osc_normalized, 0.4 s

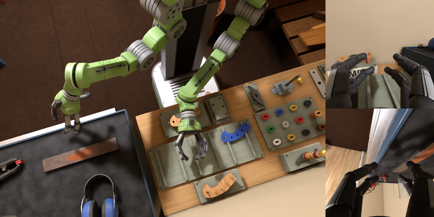R 295 -676 168, 21 -58 -79, 94 34 0, 65, tips 18 -12 146, 18 69 147, -18 52 147, -18 -9 146. L 577 -236 107, 97 -25 1, -25 -97 1, 60, tips 18 38 147, 18 -38 147, -18 -20 146, -18 19 146. Base. Camera 637 -368 1082, -28 8 -96, 30 95 -1

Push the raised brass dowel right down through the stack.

[0.000, 0.000, 0.000, 0.000, 0.000, 0.000, -0.03, 0.000, 0.000, 0.000, 0.000, 0.000, 0.000, 0.000, 0.000, 0.000, 0.000, 0.000, 0.000, -0.005, -0.001, -0.020, 0.000, 0.000, 0.000, 0.06, 0.000, 0.000, 0.000, 0.000, 0.000, 0.000, 0.000, 0.000, 0.000, 0.000, 0.000, 0.000, 0.000, 0.000, 0.000]
